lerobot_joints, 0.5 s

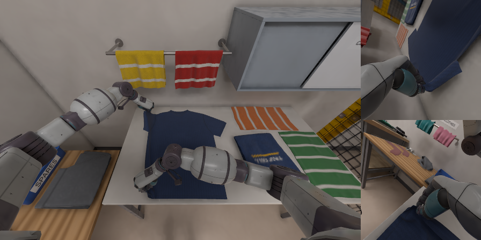R joints 45 27 -77 114 69 -54 -37, 317 173 66, -7 19 -98, -31 93 20, 0, tips 21 47 154, 29 65 155, 6 61 153. L joints 62 41 -58 78 79 -57 -79, 814 239 149, 48 15 -87, 2 98 19, 0, tips 20 -50 154, 30 -66 156, 5 -59 153. Torso joints 562. Base. Head 0 46. Camera 116 0 764, 69 0 -72, 0 -100 0
{"right_j1.pos": 45.1, "right_j2.pos": 27.2, "right_j3.pos": -76.8, "right_j4.pos": 114.3, "right_j5.pos": 69.3, "right_j6.pos": -54.0, "right_j7.pos": -37.1, "right_grip.pos": 0, "right_thumb_x.pos": 21.1, "right_thumb_y.pos": 46.7, "right_thumb_z.pos": 153.7, "right_index_x.pos": 28.5, "right_index_y.pos": 65.2, "right_index_z.pos": 155.3, "right_middle_x.pos": 5.8, "right_middle_y.pos": 61.0, "right_middle_z.pos": 153.4, "left_j1.pos": 62.4, "left_j2.pos": 41.0, "left_j3.pos": -58.0, "left_j4.pos": 77.7, "left_j5.pos": 79.0, "left_j6.pos": -57.2, "left_j7.pos": -78.8, "left_grip.pos": 0, "left_thumb_x.pos": 19.9, "left_thumb_y.pos": -50.3, "left_thumb_z.pos": 153.9, "left_index_x.pos": 29.8, "left_index_y.pos": -66.4, "left_index_z.pos": 155.6, "left_middle_x.pos": 5.4, "left_middle_y.pos": -58.8, "left_middle_z.pos": 153.4, "t1.pos": 562.4, "forward.pos": 0.0, "left.pos": 0.0, "turn_left.pos": 0.0, "pan.pos": -0.1, "tilt.pos": 46.0}

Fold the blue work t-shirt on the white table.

{"right_j1.pos": 36.0, "right_j2.pos": 34.5, "right_j3.pos": -71.3, "right_j4.pos": 121.0, "right_j5.pos": 60.0, "right_j6.pos": -43.1, "right_j7.pos": -27.4, "right_grip.pos": 0, "right_thumb_x.pos": 25.2, "right_thumb_y.pos": 81.5, "right_thumb_z.pos": 138.1, "right_index_x.pos": 28.7, "right_index_y.pos": 41.2, "right_index_z.pos": 144.0, "right_middle_x.pos": 6.7, "right_middle_y.pos": 52.8, "right_middle_z.pos": 148.9, "left_j1.pos": 66.3, "left_j2.pos": 36.6, "left_j3.pos": -62.9, "left_j4.pos": 84.4, "left_j5.pos": 62.6, "left_j6.pos": -60.5, "left_j7.pos": -64.1, "left_grip.pos": 0, "left_thumb_x.pos": 23.2, "left_thumb_y.pos": -68.3, "left_thumb_z.pos": 147.7, "left_index_x.pos": 28.9, "left_index_y.pos": -52.3, "left_index_z.pos": 150.4, "left_middle_x.pos": 6.0, "left_middle_y.pos": -55.9, "left_middle_z.pos": 152.2, "t1.pos": 562.3, "forward.pos": 0.0, "left.pos": -0.1, "turn_left.pos": 0.0, "pan.pos": -0.1, "tilt.pos": 46.1}
